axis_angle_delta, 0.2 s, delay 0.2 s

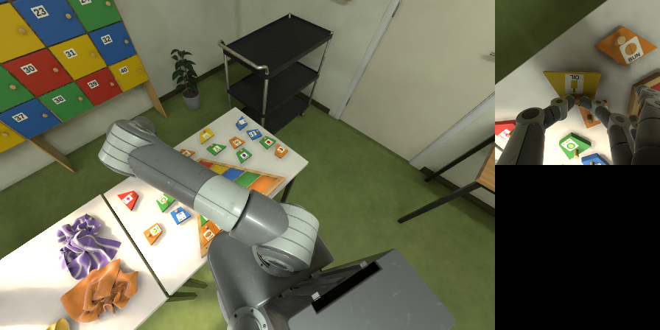R 671 251 54, 0 0 -100, -32 -95 0, 6, tips 0 -17 175, 30 108 169, 0 13 178, -30 108 169. Base. Camera 2 126 945, 47 -24 -85, -45 -89 0

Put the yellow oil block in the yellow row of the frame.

position: -1.2 -2.5 3.8; rotation: -0.01 0.00 1.00 25.9; gripper: 0.0; thumb: 0.0 1.9 -0.9; index: 0.0 -1.1 0.6; middle: 0.0 -3.2 -1.7; ring: 0.0 -1.1 0.6
base: 0.0 0.0 0.0
